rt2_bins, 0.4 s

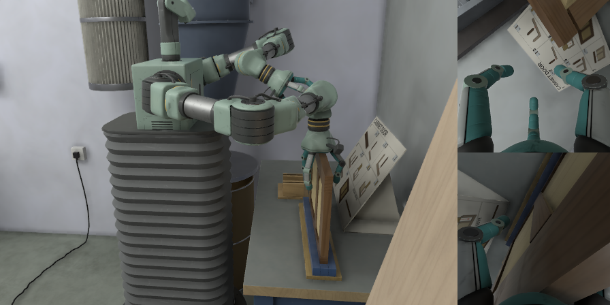R 499 -223 187, 3 1 -100, -100 0 -3, 88, tips 0 -52 147, 45 26 147, -45 26 147. L 486 -26 380, 85 -13 -50, -48 19 -86, 76, tips 0 46 146, 39 -23 146, -40 -23 146. Base. Camera 382 -1265 600, -13 94 -31, 99 13 -2

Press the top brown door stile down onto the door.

0 125 127 115 125 132 127 97 128 128 128 128 128 128 128 128 128 127 129 128 128 128 128 118 128 128 128 128 128 128 128 128 128 128 128 128
